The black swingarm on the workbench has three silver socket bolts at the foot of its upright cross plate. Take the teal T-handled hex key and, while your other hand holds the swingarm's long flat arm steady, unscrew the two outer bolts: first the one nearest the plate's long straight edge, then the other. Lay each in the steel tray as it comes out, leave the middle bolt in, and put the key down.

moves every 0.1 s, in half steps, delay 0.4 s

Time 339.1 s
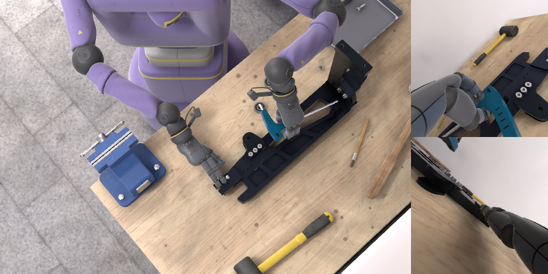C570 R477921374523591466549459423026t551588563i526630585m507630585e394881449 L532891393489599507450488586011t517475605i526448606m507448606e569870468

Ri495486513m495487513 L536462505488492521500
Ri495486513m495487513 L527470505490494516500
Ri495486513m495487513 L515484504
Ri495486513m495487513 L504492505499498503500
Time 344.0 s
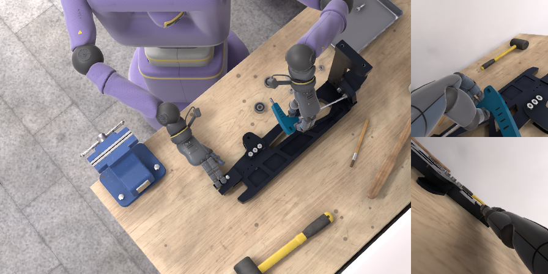C570 R477921374523591466549459423026t551588563i526630585m507630585e394881449 L540882394472596496446488583011t517475605i526448606m507448606e575869476

Ri495487512m495488512 L497508495506496493500
Ri495487513m495487512 L497520488509492487500
Ri495487513m495487512 L499530483512490483500
Ri495487513m495487512 L501532484514492482500
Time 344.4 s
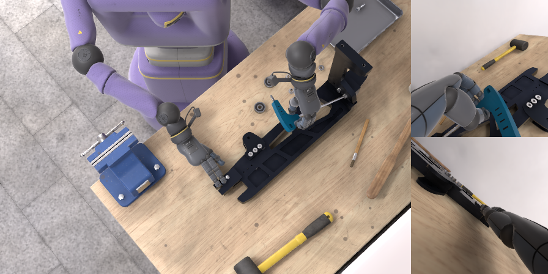C570 R477921374523591466549459423026t551588563i526630584m507630584e394881449 L540881395472596496446488583011t517475605i526448606m507448606e575869476

Ri495487513m495487512 L499532489512494483500
Ri495487513m495487512 L496530500508500485500
Ri495487513m495487513 L495524504506504488500
Ri495487513m495487513 L498510505503502492500
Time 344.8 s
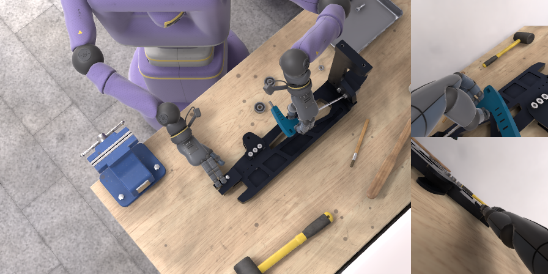C570 R477921374523591466549459423026t551588563i526630584m507630584e394881449 L540887392483599503440488579011t517475605i526448606m507448606e571869470

Ri495487513m495487513
Ri495486513m495487513
Ri495486513m495487513
Ri495486513m495487513 L501500502
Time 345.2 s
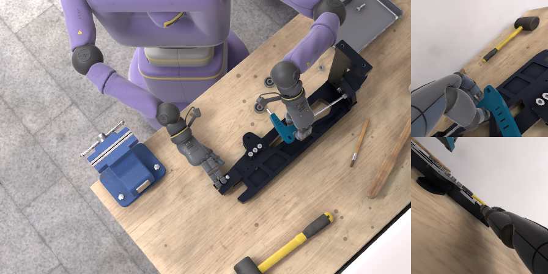C570 R477921374523591466549459423026t551588563i526630584m507630584e394881449 L539892391491599507440489579011t518475605i526448606m507448606e569870468

Ri495486513m495487513 L497500499
Ri495486513m495487513 L492498497
Ri495486513m495487513 L485496496501502502500
Ri495486513m495487513 L477494498499508503500
Ri495486513m495487513 L471492505498514505500
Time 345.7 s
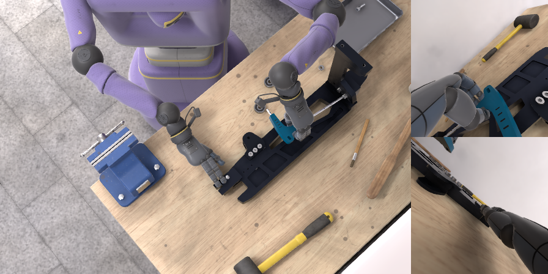C570 R477921374523591466549459423026t551588563i526630584m507630584e394881449 L539892391492599507439490579011t517475605i526448606m507448606e569871468

Ri495486513m495487513 L472492511498516505500
Ri495486513m495487513 L477492513498514505500
Ri495486513m495487513 L485494510497508504500
Ri495486513m495487513
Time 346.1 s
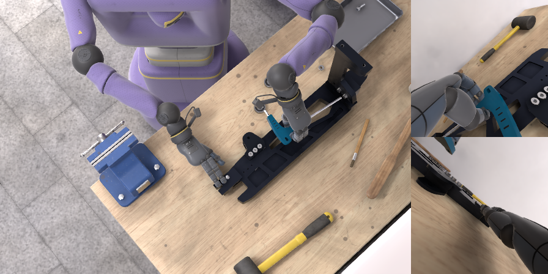C570 R477921374523591466549459423026t551588563i526630584m507630584e394881449 L536892391491599507442489581011t517475605i526448606m507448606e568871467

Ri495486513m495487513
Ri495486513m495487513
Ri495486513m495487513
Ri495486513m495487513 L505488502497500504500
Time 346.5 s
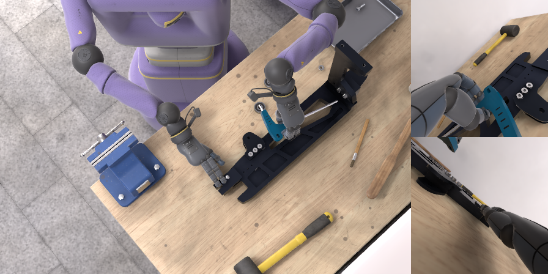C570 R477921374523591466549459423026t551588563i526630584m507630584e394881449 L532891393488599506450489586011t517475605i526448606m507448606e569871468

Ri495486513m495487513 L521472503491496513500
Ri495486513m495487513 L535462503488492521500e524490533
Ri495486513m495486513 L537462504488490521500
Ri495486513m495486513 L527470505490492516500
Ri495486513m495487513 L513484505
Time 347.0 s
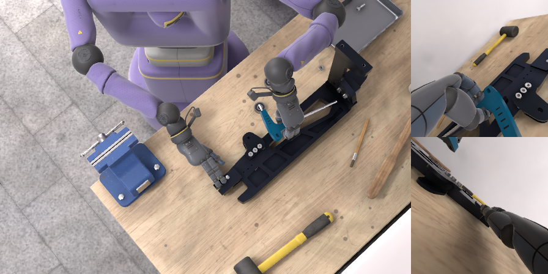C570 R477921374523591466549459423026t551588563i526630584m507630584e394881449 L533890393486599505450489586011t517475605i526448606m507448606e571871470

Ri495486513m495487512 L504494505
Ri495486513m495487512 L502496504
Ri495486513m495487512 L500494504
Ri495487513m495487512 L501490506
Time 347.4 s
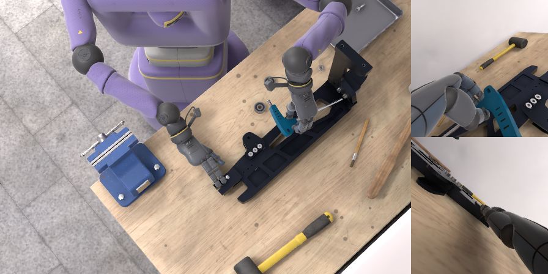C570 R477921374523591466549459423026t551588563i526629585m507629585e394881449 L540883393472596496446488583011t517475605i526448606m507448606e575869476

Ri495487513m495487512 L499488507
Ri495487513m495487512 L499488507
Ri495487513m495487512
Ri495487513m495487512 L497498499503498496500
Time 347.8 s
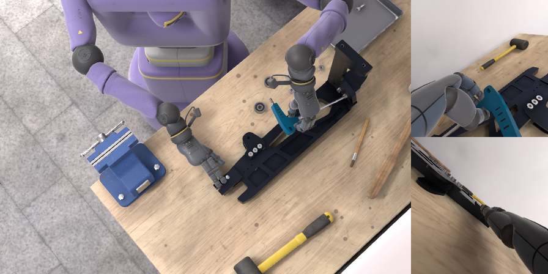C570 R477921374523591466549459423026t551588563i526629585m507629585e394881449 L540882394473596496446488583011t517475605i526448606m507448606e575869476

Ri495487513m495487513 L497508493507496492500
Ri495487513m495487513 L496522486510492489500
Ri495486513m495487513 L498530486513492485500
Ri495486513m495487513 L499532485512492483500
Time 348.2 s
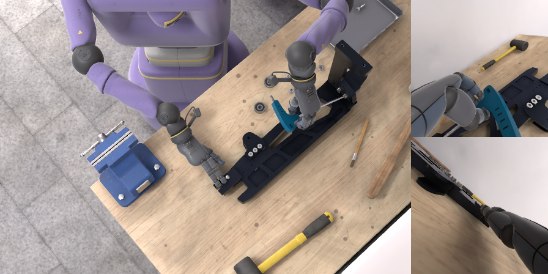C570 R477921374523591466549459423026t551588563i526630585m507630585e394881449 L540881395473596496446488583011t517475605i526448606m507448606e575869476

Ri495486513m495487513 L501532488512494483500
Ri495486513m495487512 L496530497508500485500
Ri495486513m495487512 L495524504505502487500
Ri495486513m495487512 L498512505503502492500
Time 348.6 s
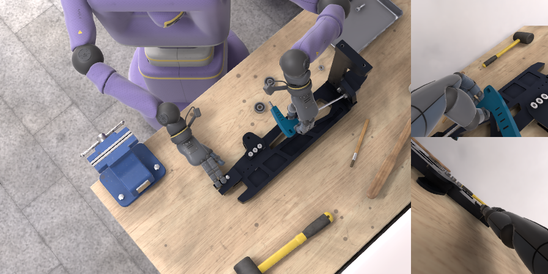C570 R477921374523591466549459423026t551588563i526630585m507630585e394881449 L540886392482598502441487580011t517475605i526448606m507448606e571869470

Ri495487513m495487512
Ri495487513m495487512 L502498504
Ri495487513m495488512
Ri495487513m495487512 L498498501
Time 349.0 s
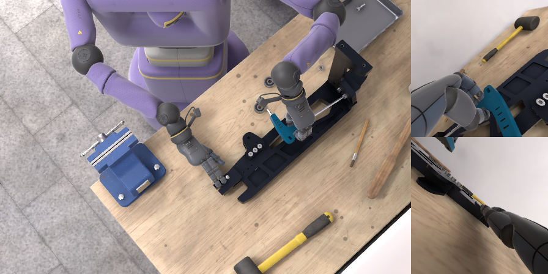C570 R477921374523591466549459423026t551588563i526629585m507629585e394881449 L539892391492599507439489579011t517475605i526448606m507448606e569870468

Ri495487513m495487512 L494498496t503464482
Ri495486513m495487512 L491488495496502506500
Ri495487513m495487512 L495466503486506518500
Ri495487513m495487512 L505452511482506526500
Ri495487513m495488512 L511454515483506526500
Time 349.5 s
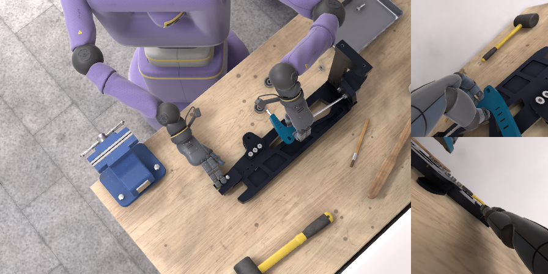C570 R477921374523591466549459423026t551588563i526630585m507630585e394881449 L539892391492599507439489579011t517475605i526448606m507448606e569870467

Ri495487513m495488512 L508466512489506519500
Ri495487513m495487512 L504482509
Ri495487513m495487512 L503492505
Ri495486513m495487512 L502496504500500500500
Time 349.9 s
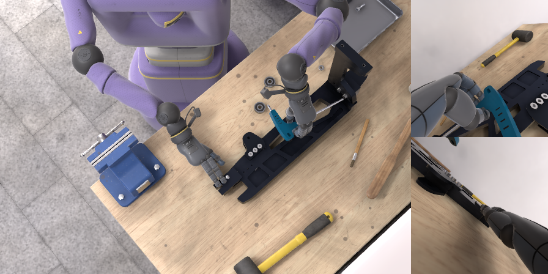C570 R477921374523591466549459423026t551588563i526630585m507630585e394881449 L540884392475597497445488583011t517475605i526448606m507448606e573870473

Ri495487513m495487512 L500494504
Ri495487513m495487512 L499492507
Ri495487513m495487512 L499490507
Ri495487513m495487512 L500490504
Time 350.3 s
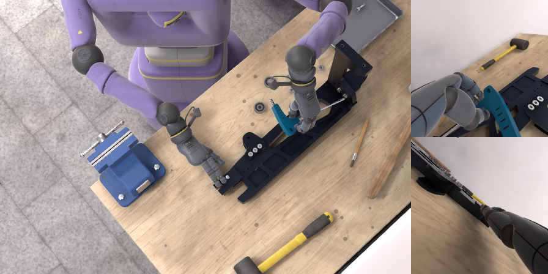C570 R477921374523591466549459423026t551588563i526630585m507630585e394881449 L540882393473596496446488583011t517475605i526448606m507448606e574870475

Ri495487513m495487512 L499492503
Ri495487513m495487512 L497498499503498496500
Ri495487513m495488512 L497508495506496493500
Ri495487513m495488512 L497520488510492489500
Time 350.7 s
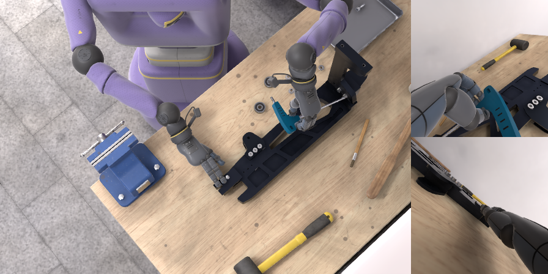C570 R477921374523591466549459423026t551588563i526630585m507630585e394881449 L541881394473596496446488583011t517475605i526448606m507448606e575869476

Ri495487513m495487512 L498530486513492485500e478496468
Ri495487513m495487512 L501532484512492483500
Ri495486513m495487512 L501530488510494484500
Ri495487513m495487512 L497530499508498485500
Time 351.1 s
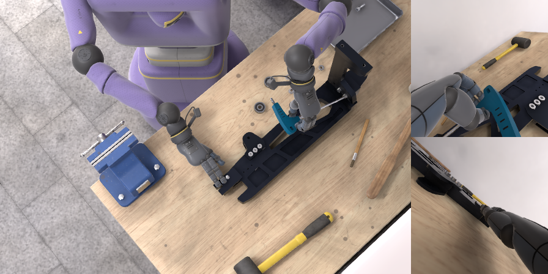C570 R477921374523591466549459423026t551588563i526630584m507630584e394881449 L540883393477597499443487581011t517475605i526448606m507448606e573869473

Ri495487513m495487512 L491522504505504487500
Ri495487513m495487512
Ri495487513m495487512 L497500504
Ri495487513m495487512
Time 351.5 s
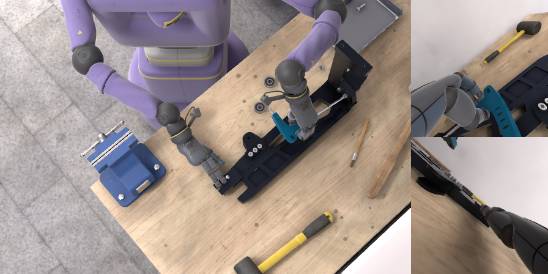C570 R477921374523591466549459423026t551588563i526630585m507630585e394881449 L541890391488599506439488578011t517475605i526448606m507448606e569870468

Ri495487513m495487512
Ri495487513m495487512 L499502503496500495500
Ri495487513m495488512 L495510504485500487500
Ri495487513m495488512 L494510505469498477500
Ri495487513m495487512 L496498506452492470500
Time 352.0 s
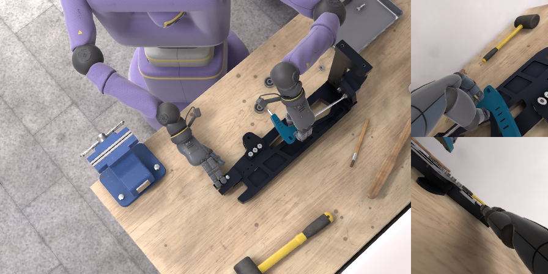C570 R477921374523591466549459423026t551588563i526630585m507630585e394881449 L540892391492599507440490579011t517475605i526448606m507448606e569870468

Ri495487513m495487512 L497492504439488465500
Ri495486513m495487512 L501490502433486461500
Ri495487513m495487512 L500492500432486459500
Ri495487513m495487512 L499492498437484461500e494522492
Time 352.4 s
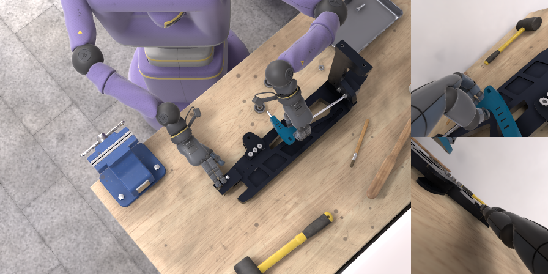C570 R477921374523591466549459423026t551588563i526630584m507630584e394881449 L540894391504599491438510578011t517475605i526448606m507448606e572872472

Ri495487513m495487512 L497492499447486468500
Ri495487513m495487512 L498492501462490476500
Ri495487513m495487512 L496498502480494485500
Ri495487513m495487512 L495504498500498496500
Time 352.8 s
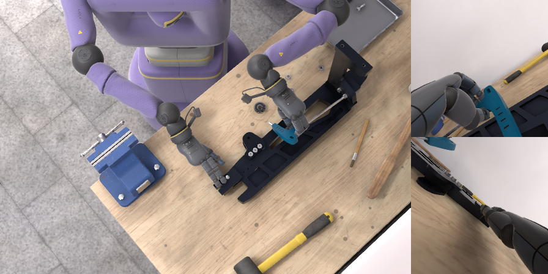C570 R477921374523591466549459423026t551588563i526630585m507630585e394881449 L541892390533579448441560554011t517475605i526448606m507448606e573878473

Ri495487513m495487512 L494506496511500499500
Ri495487513m495487512 L491502495509500500500
Ri495487513m495487512 L491496495504500503500
Ri495487513m495487512 L491492495
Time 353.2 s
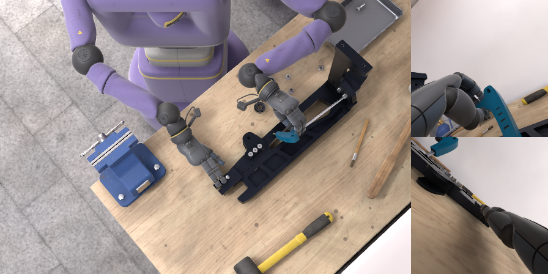C570 R477921374523591466549459423026t551588563i526630585m507630585e394881449 L541891390547559435448578534011t517475605i526448606m507448606e571880471

Ri495487513m495487512 L492492497506504508500
Ri495487513m495487512 L487496500524510517500
Ri495487513m495487512 L486498502542516529500
Ri495487513m495487512 L486496507557522535500
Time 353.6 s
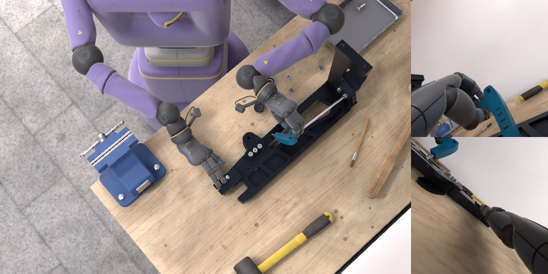C570 R477921374523591466549459423026t551588563i526630585m507630585e394881449 L539892389546563438447576538011t517475605i526448606m507448606e570880470

Ri495487513m495487512 L487494510564524541500
Ri495487513m495487512 L488494512567526543500
Ri495487513m495487512 L490492511568526545500
Ri495487513m495487512 L494488512553522537500
